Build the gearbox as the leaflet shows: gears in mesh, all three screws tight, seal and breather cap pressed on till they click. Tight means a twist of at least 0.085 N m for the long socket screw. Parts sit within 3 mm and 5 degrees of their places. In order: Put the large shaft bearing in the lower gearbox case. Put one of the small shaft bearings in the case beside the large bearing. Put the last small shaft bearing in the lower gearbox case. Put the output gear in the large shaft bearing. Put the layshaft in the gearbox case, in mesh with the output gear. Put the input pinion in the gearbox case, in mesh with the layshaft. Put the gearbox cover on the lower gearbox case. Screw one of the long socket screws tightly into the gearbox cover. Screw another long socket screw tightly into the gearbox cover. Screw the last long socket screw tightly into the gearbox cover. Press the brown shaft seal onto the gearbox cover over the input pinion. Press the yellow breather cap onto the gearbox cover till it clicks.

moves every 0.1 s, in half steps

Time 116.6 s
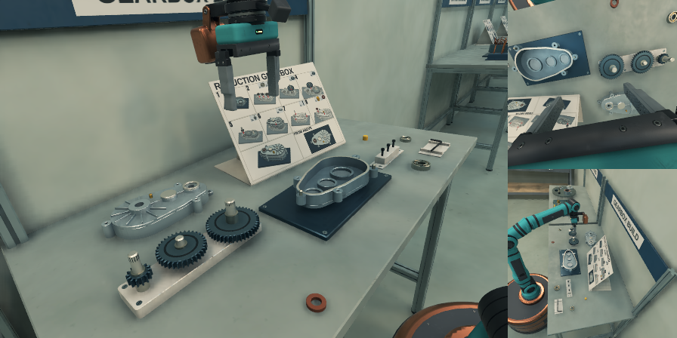C526 R497534388500600500435500424110

R503498499500500500460
R512502503500504500460
R527508510500508500460
R551516520500514500477
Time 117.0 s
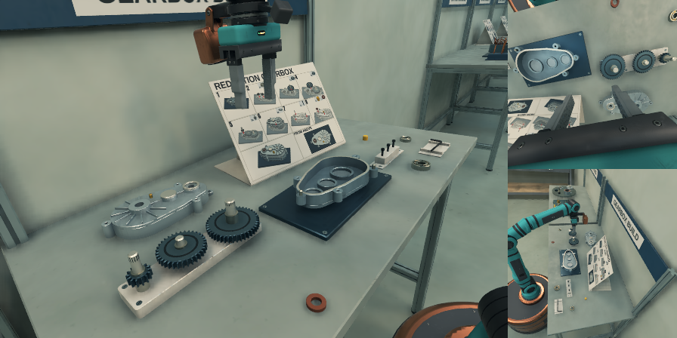C526 R498535389500600500433500426066

R577526532500516500500
R600536544500518500500
R616544549500518500500
R624548555500518500500
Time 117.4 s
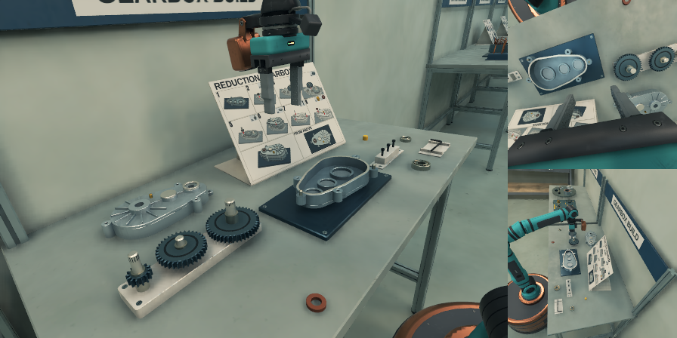C526 R513541395500600499426500433066

R627550554502518501500
R628550555502518501500
R628550555503518499500
R628548555501518498500
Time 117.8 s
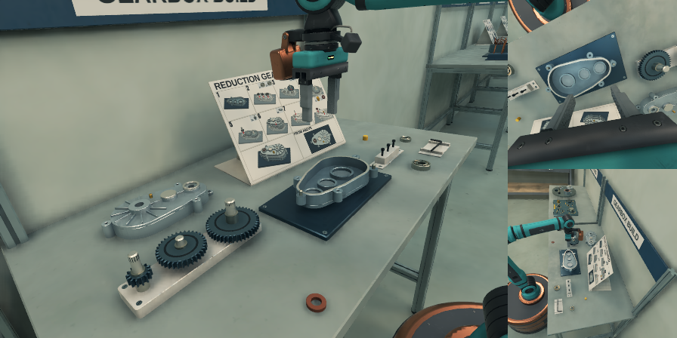C526 R533549404499600500420499440066

R628548555501516498500
R628550555501516498500
R628550555503516499500
R628550555503518499500
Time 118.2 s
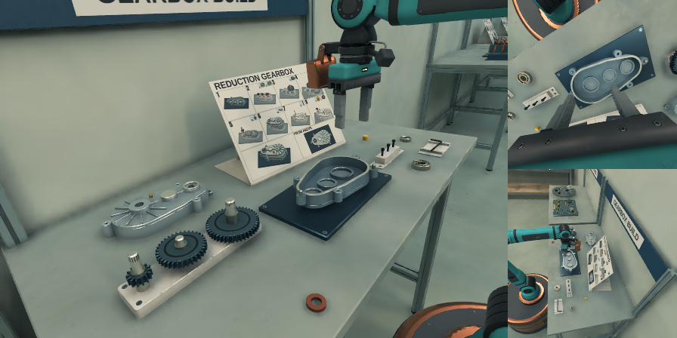C526 R552557412500600499415499448066

R628550555503518499500
R628550555501518498500
R628550555501518498500
R628550555501518498500
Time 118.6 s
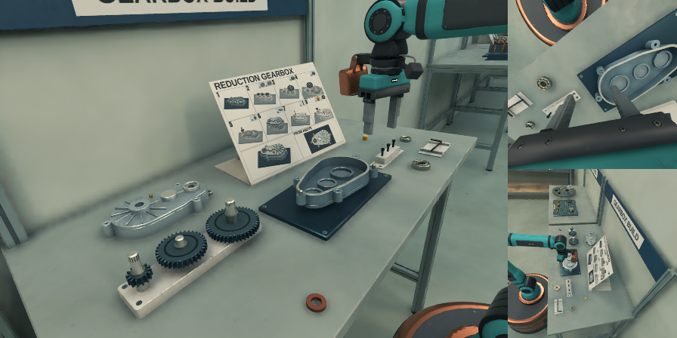C526 R572565421499600499410499456066

R628550555501518498500
R627552554501518498500
R624558555501518498500
R619562551501518498500
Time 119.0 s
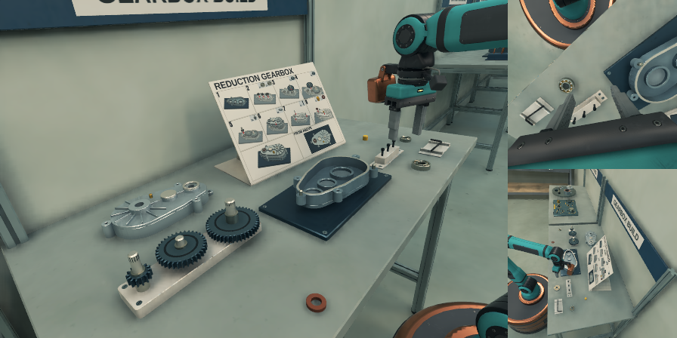C526 R591574429499600499406499466066

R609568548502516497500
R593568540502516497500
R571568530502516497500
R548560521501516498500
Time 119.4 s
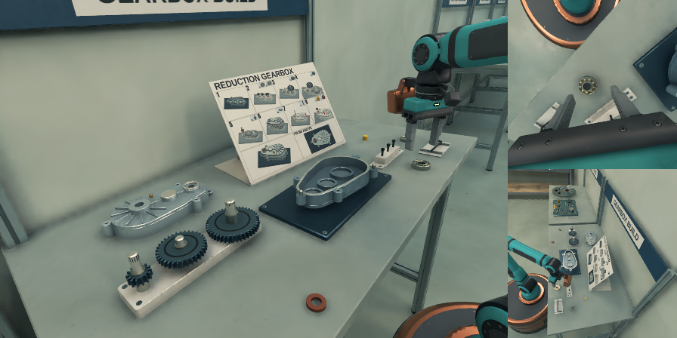C526 R605584435500600499403499474066

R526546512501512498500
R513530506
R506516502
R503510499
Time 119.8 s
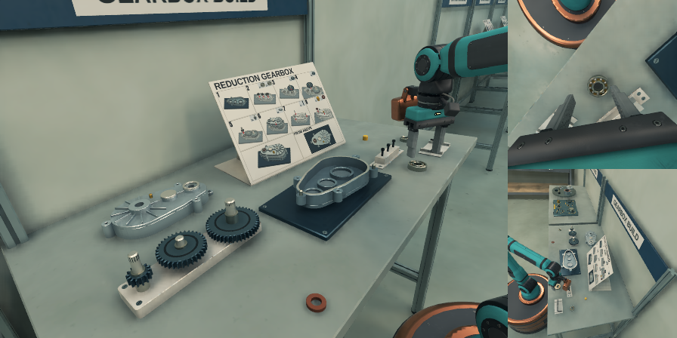C526 R607590436500600500402500478066

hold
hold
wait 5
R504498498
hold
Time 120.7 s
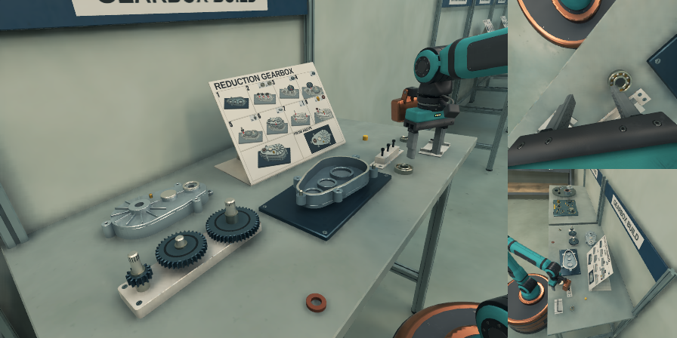C526 R607590436500600500402500478066

hold
hold
R499496497
R493488496
R483478494
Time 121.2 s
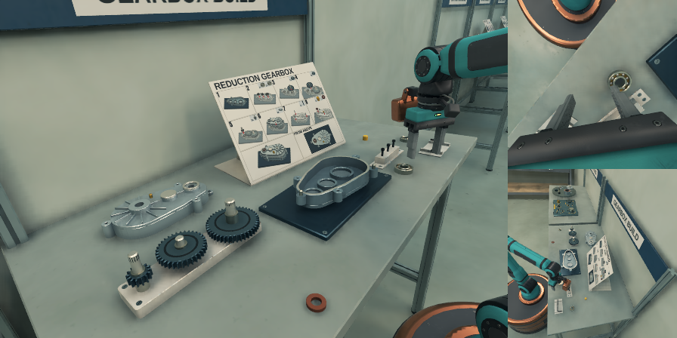C526 R607589436500600500402500478066

R461480487
R441488482
R432502481
R436510481
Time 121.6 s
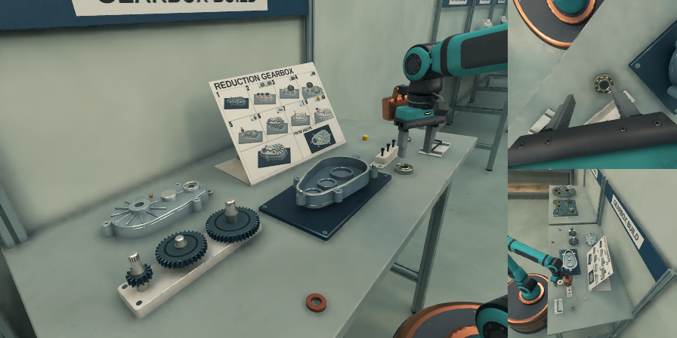C526 R598588434501600500402501478066

R456518487
R475518491
R490516496
R497510498
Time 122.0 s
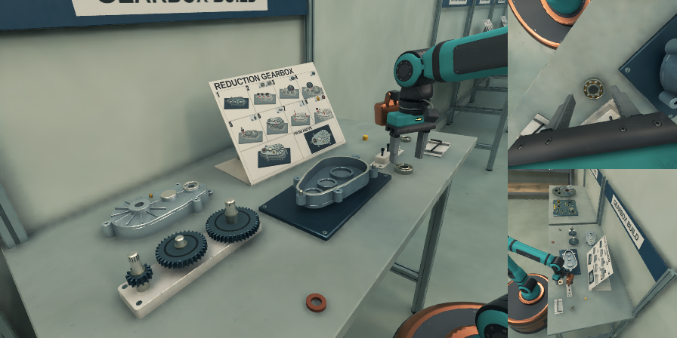C526 R594591432501600500402500478066

hold
R501502498
hold
hold
hold
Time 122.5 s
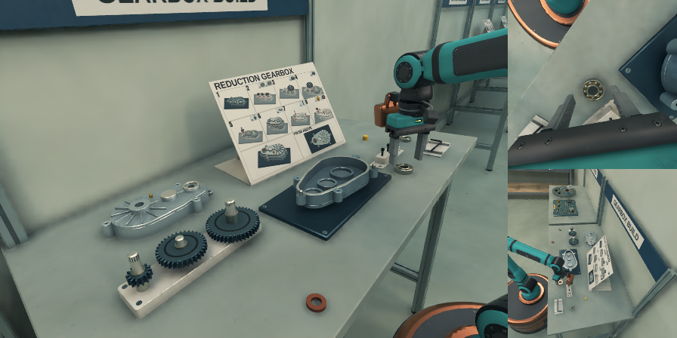C526 R594592432500600500402500478066

R500510500
R498520499
R498526499
R499524497
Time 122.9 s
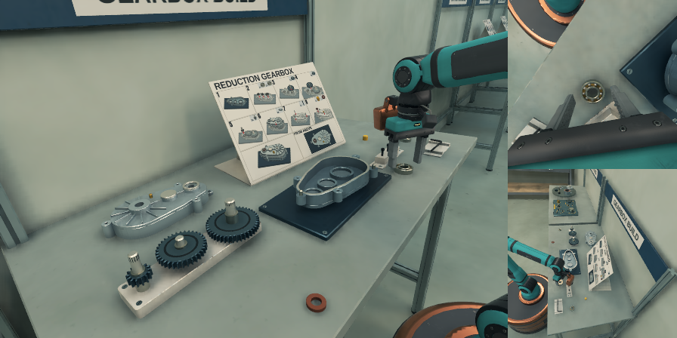C526 R593595432500600500402500478066

R501518498
R501514498
hold
hold
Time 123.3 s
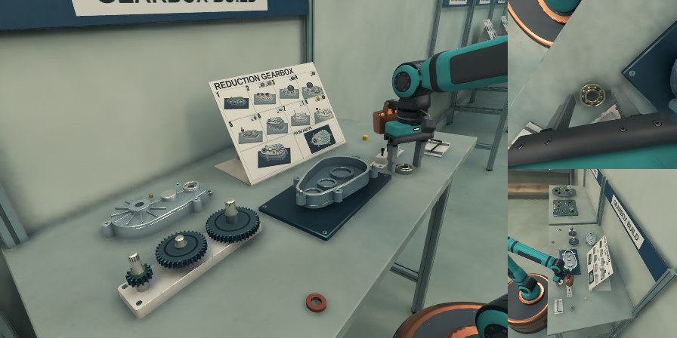C526 R593597432500600500402500478066

hold
hold
R503498499502500501460
R503498499502500501460
R501498498500500500460
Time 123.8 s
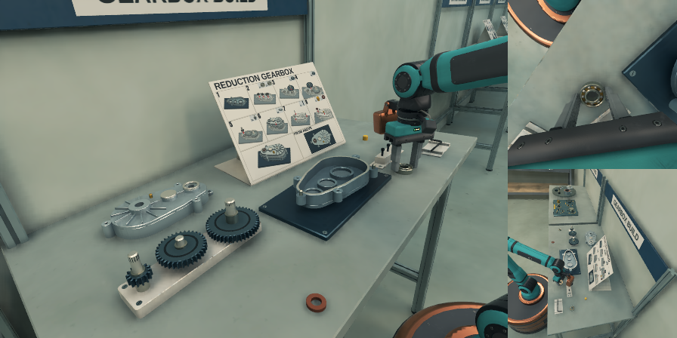C526 R593597432500600500402500478046

R501498498500500500490
R501490498500500500490
R501474498500496500490
R489452495500488500500
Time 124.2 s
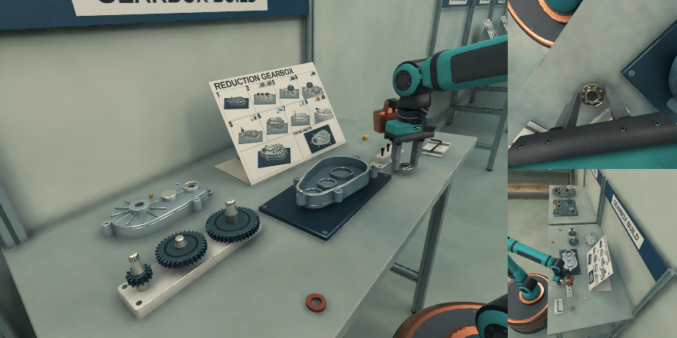C526 R593595432500600500403500477046

R471432489500478500500
R444422484500470500500
R419424475500464500500
R396436470499462502500
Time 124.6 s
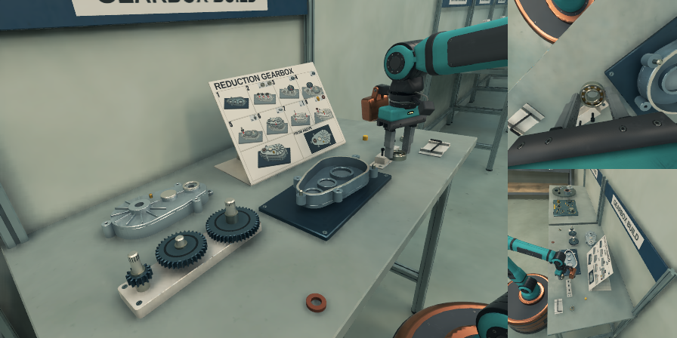C526 R585584430501600501407501463046

R382450466499462502500
R374462463499462502500
R371470464499462502500
R374480463499462502500
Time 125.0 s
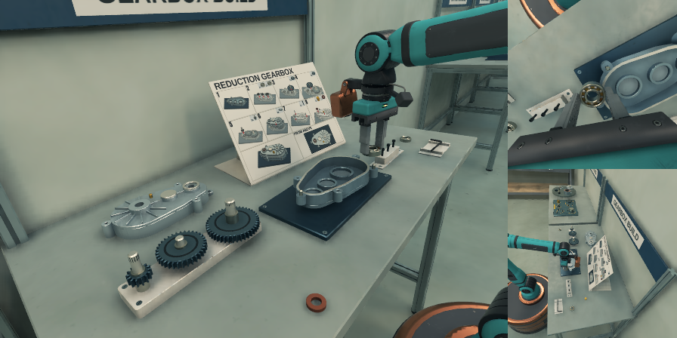C526 R565578425501600501417501444046

R380492465499462502500
R399510469499464502500
R425530476499466502500
R453540485499474502500
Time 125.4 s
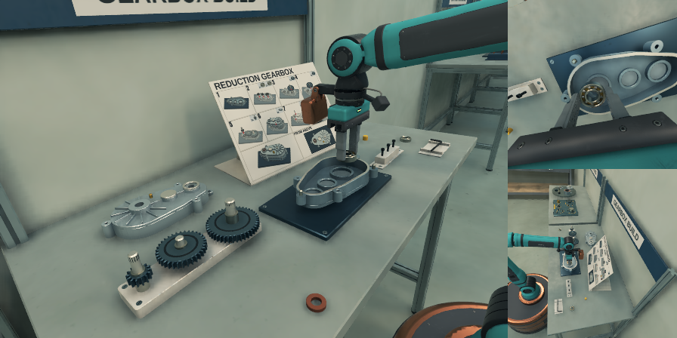C526 R550580421501600500429501429046

R476540492
R490530496
R498520499
R501510498
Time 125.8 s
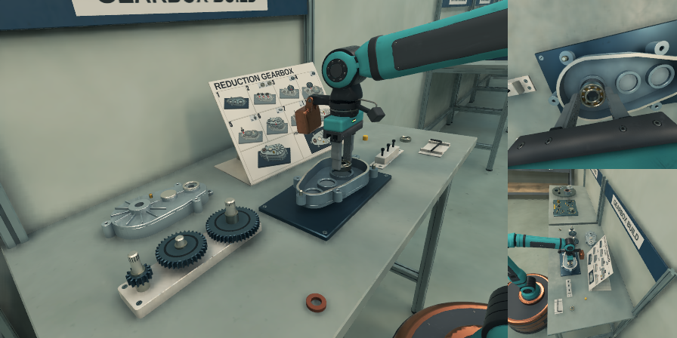C526 R548585420500600500433500426046

R501504498
hold
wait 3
R501502498
R502508497
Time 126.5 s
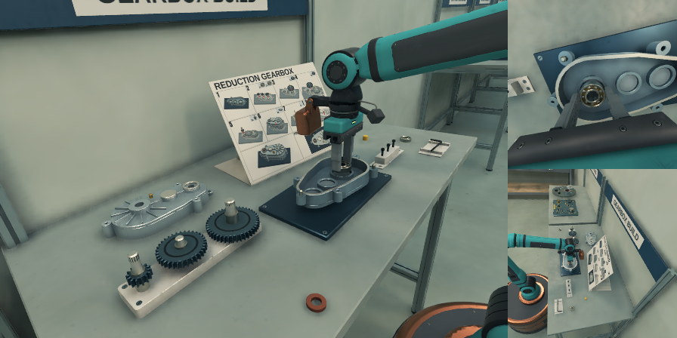C526 R548586420500600500433500426046

R502512497
R501514498
hold
hold
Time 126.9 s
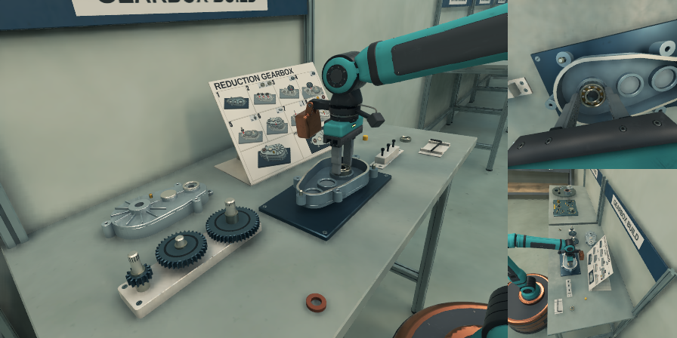C526 R548588420500600500433500426046

hold
R501500498
R501496498
hold
R501498498
R502500497
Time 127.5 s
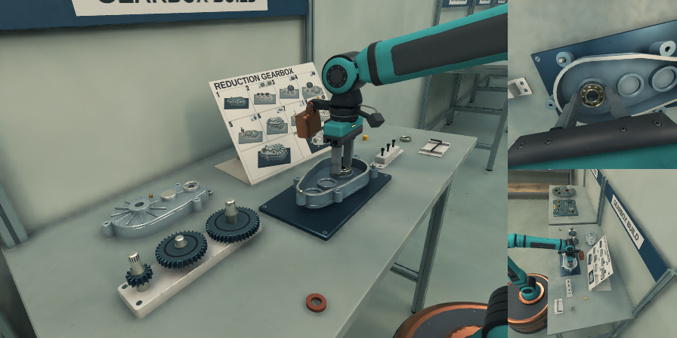C526 R548588420500600500433500426046

R501502498
hold
hold
hold
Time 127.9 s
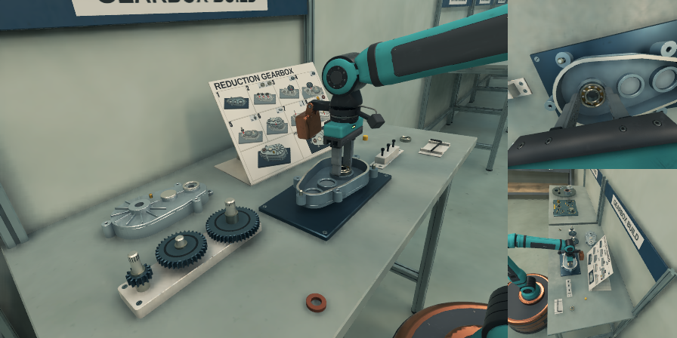C526 R548588420500600500433500426046

hold
R501500498
R501504498
R501506498
R501506498
R501504498
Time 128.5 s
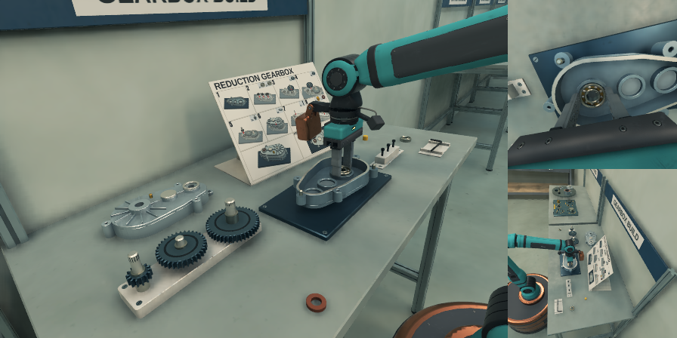C526 R548589420500600500433500426046

hold
hold
R501498498
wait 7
R501498498500500500517
hold
hold
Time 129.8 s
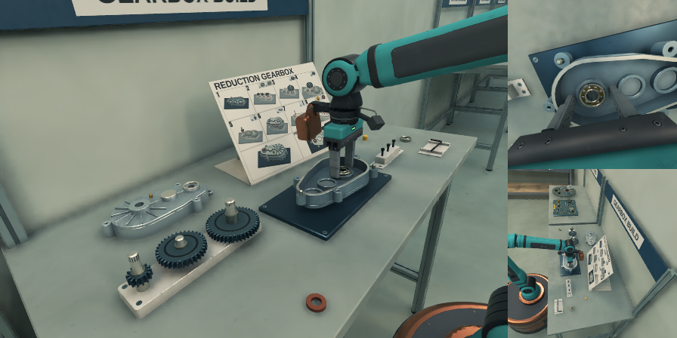C526 R548589420500600500433500426063

hold
R503494499
R503482499
R508464505500504500500
R526448523500512500500
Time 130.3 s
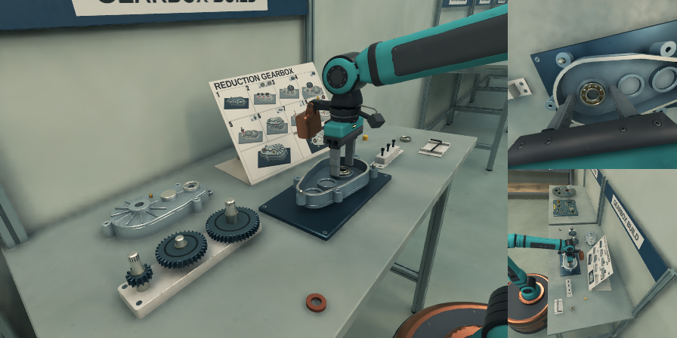C526 R548587420500600500432500426063

R549442545500520500500
R573450567502524501500
R591464584500528500500
R600480593500528500500
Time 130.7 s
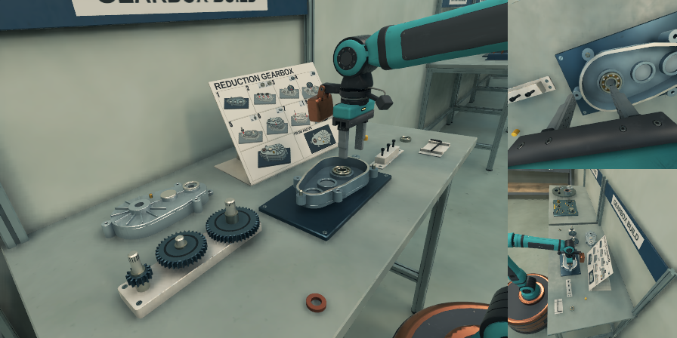C526 R557580428499600500424500434063

R605490599500528500500
R607498600501528498500
R608502599501528498500
R608504599501528498500
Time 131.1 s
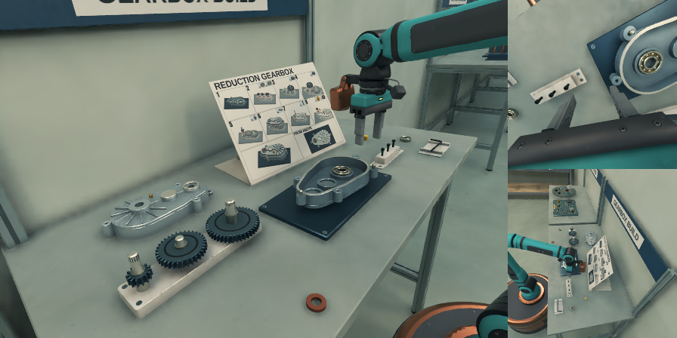C526 R573579444499600499415499447063

R608504599501528498500
R609506602501528498500
R609506602502528497500
R608508599502528497500
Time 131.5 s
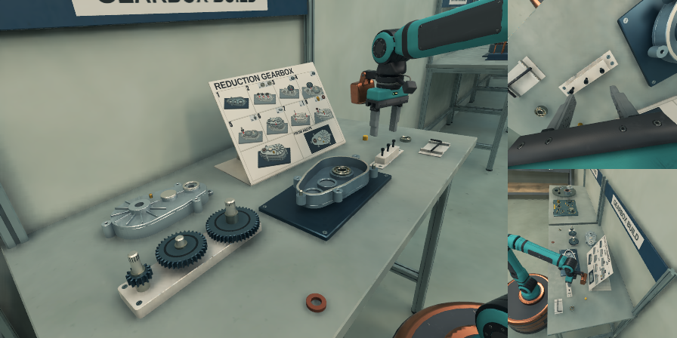C526 R589580459499600499408499460063

R608508599502528497500
R608512599501528498500
R605516599501528498500
R600524593501528498500
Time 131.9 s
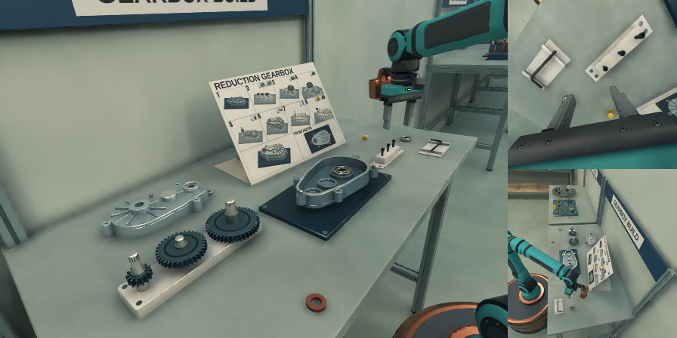C526 R606581475499600500403499475063

R590534583501528498500
R572542566501528498500
R553548547501526498500
R532542527501520498500
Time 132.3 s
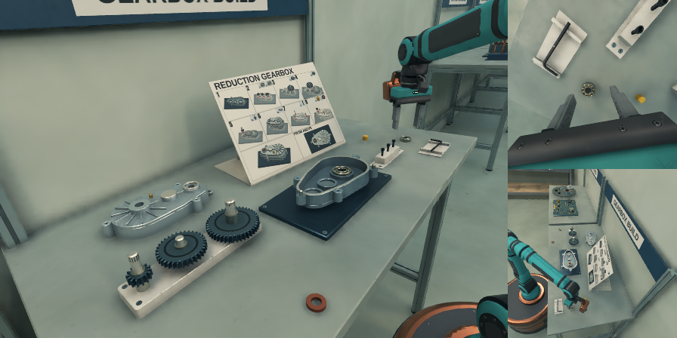C526 R618587486499600499401499489063

R516534512501514498500
R507522504
hold
R501506498
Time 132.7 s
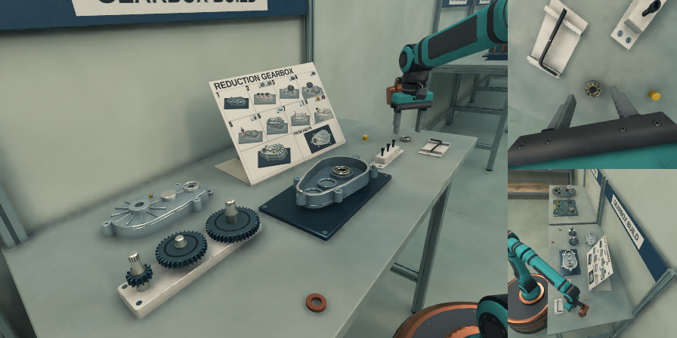C526 R620592488500600500400500495063

hold
R499500497
hold
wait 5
R498508496502500501491
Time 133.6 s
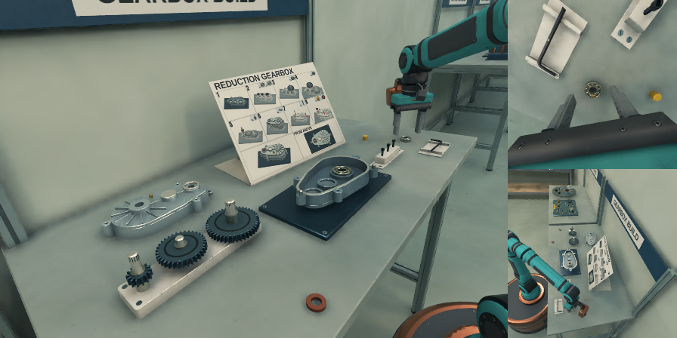C526 R620593488500600500400500495063

R496520495
R496524495
R498522496
R499514497
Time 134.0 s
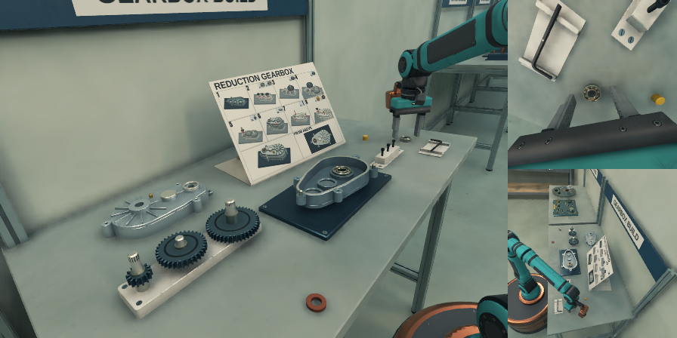C526 R620596488500600500400500495063

R502510497
hold
hold
hold
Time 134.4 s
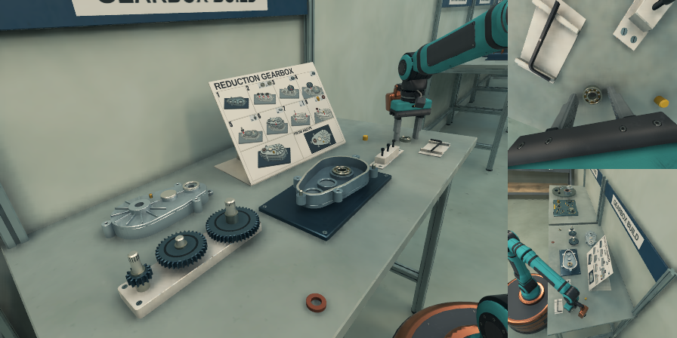C526 R620598488499600500400500495054

R499498497
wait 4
R501496498500500500460
R501496498500500500460
R501498498500500500460
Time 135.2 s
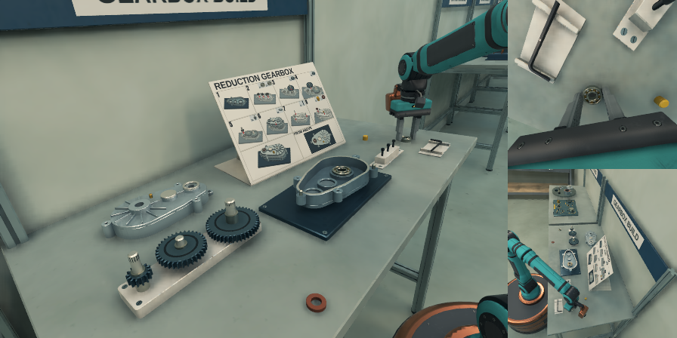C526 R620598488500600500400500495034

R499498497500500500490
R499488497500500500490
R498468496500496500490
R486446484500490500500
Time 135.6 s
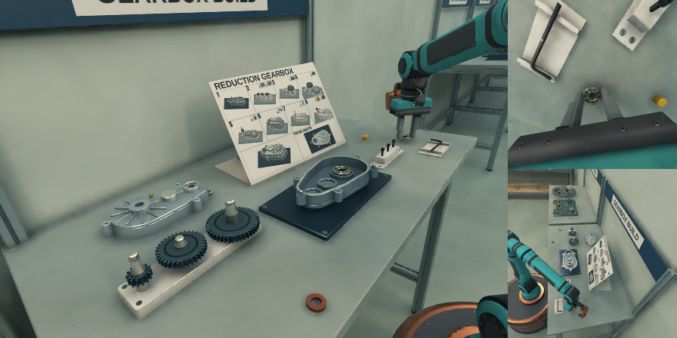C526 R620596488500600500400500495034

R467424465500480500500
R444420443500474500500
R421426422500470500500
R406442405500468500500
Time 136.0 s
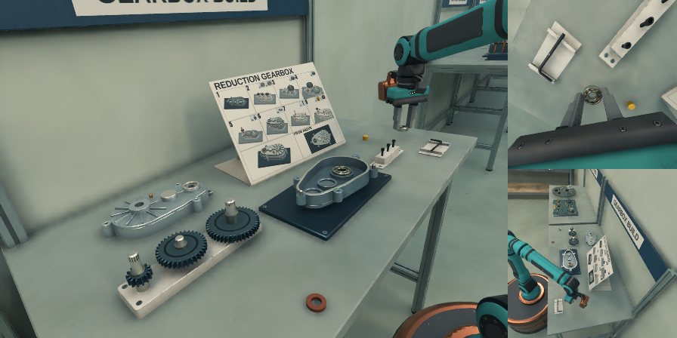C526 R613585481500600500401500483034

R397458397500468500500
R393470392500468500500
R391478391499470502500
R390484390499470502500
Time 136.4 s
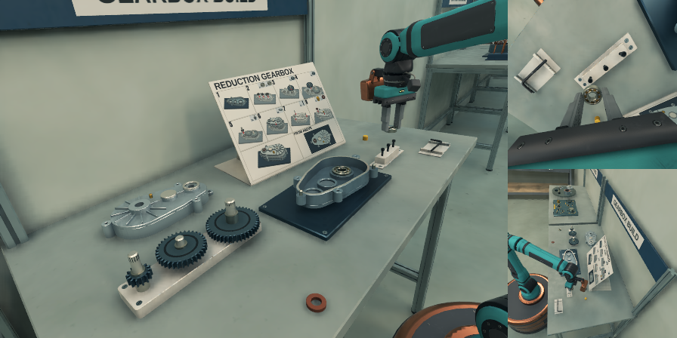C526 R594580464501600501406501465034

R390484390499468502500
R390486390499468502500
R391486391499468502500
R391486391499468502500
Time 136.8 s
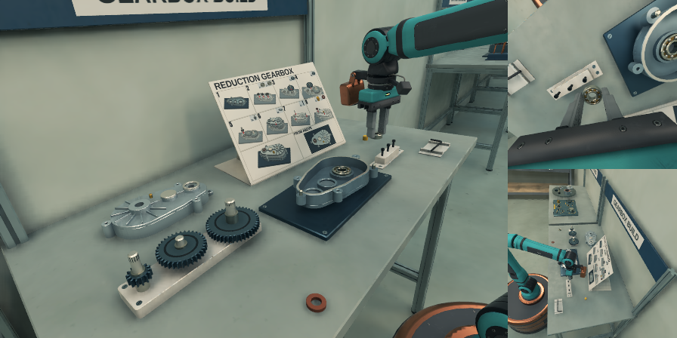C526 R579578449501600501413501451034

R391488391499468502500
R390488390499468502500
R390486390499470502500
R390488390498470503500
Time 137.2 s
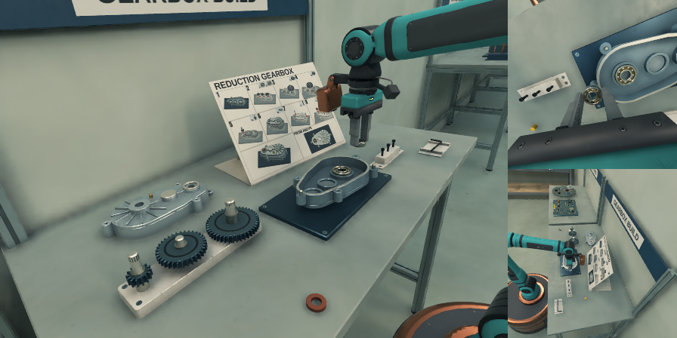C526 R562576433501600501422501437034

R390492390498470503500
R393502392496468502500
R395512396497468501500
R410528410497468501500
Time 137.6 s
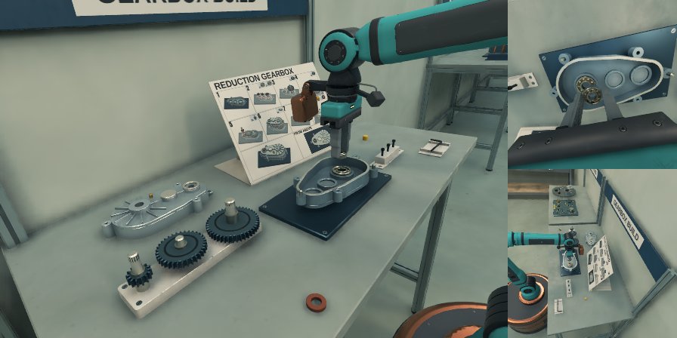C526 R543576415501600501436501424034

R431544430499470502500
R456552453499476502500
R477548473
R490536489
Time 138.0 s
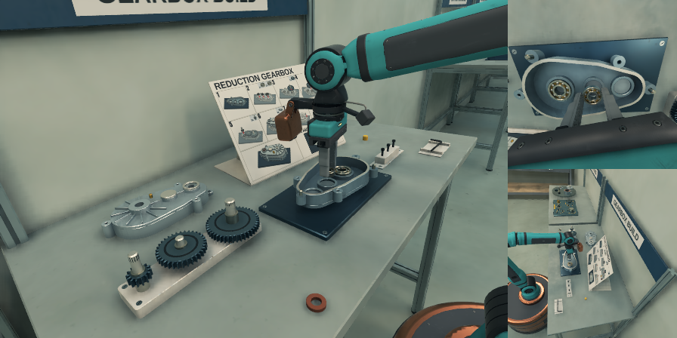C526 R536584407500600500445500416034

R498524496
hold
R501508498
hold
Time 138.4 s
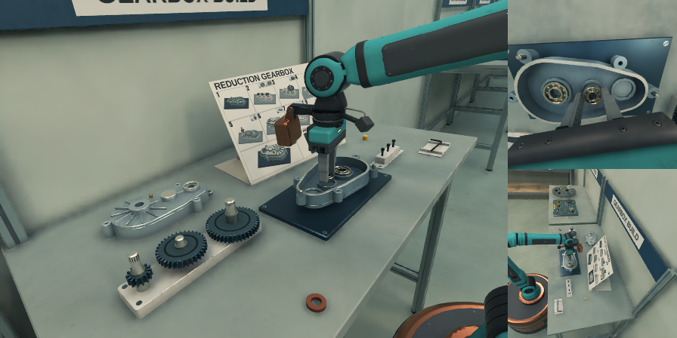C526 R536586407500600500446500416034

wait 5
R502498501
hold
hold
R503502499
R506506499
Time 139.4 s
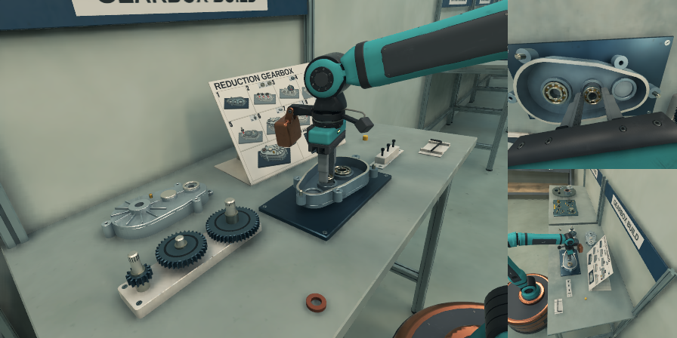C526 R536587408500600500446500416034

R506508499
R504508498
R502508497
R501506498
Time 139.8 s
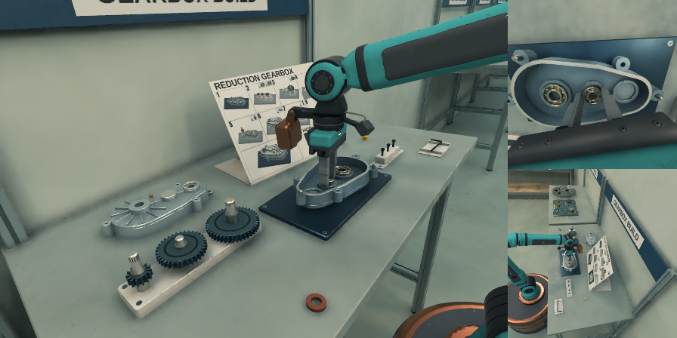C526 R536588407500600500446500416034

R501504498
hold
hold
R503500499
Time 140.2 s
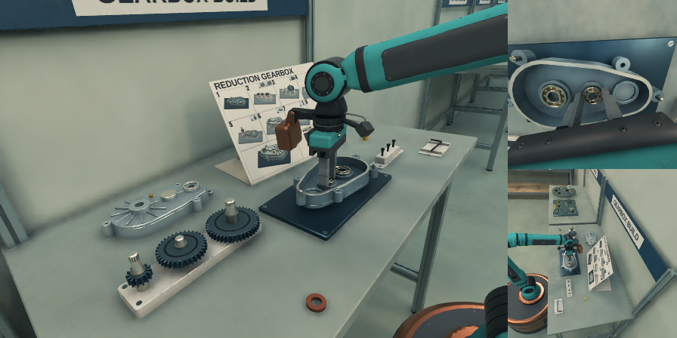C526 R536589407500600500446500416034

R503494499
hold
R503496499
R503500499
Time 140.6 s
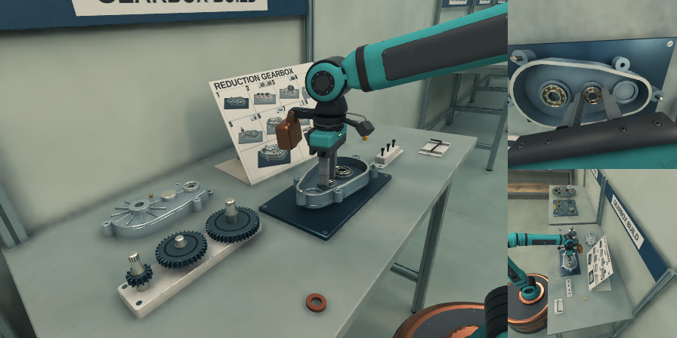C526 R536588407500600500446500416034

R503502499
hold
hold
hold
R501502498
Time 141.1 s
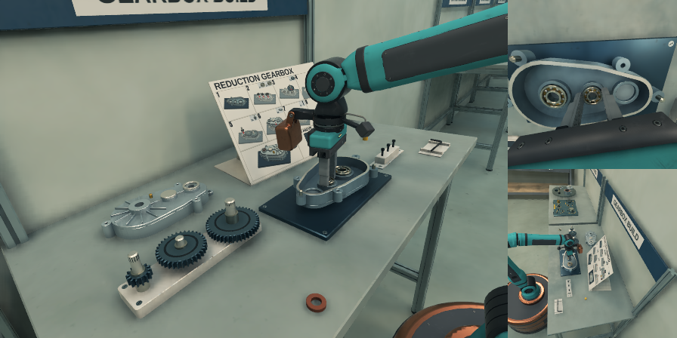C526 R536589407500600500446500416034

hold
R503504499
hold
R503502499
hold
hold
R501498498
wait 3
